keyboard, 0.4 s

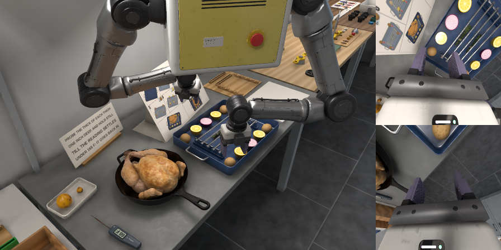R 162 719 822, 0 100 0, 98 0 20, 64. L 5 656 1075, 11 91 41, 97 0 -25, 50. Base. Camera 875, 0 60 80, 100 0 0

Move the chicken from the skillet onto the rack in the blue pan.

B -33 41 -10.8
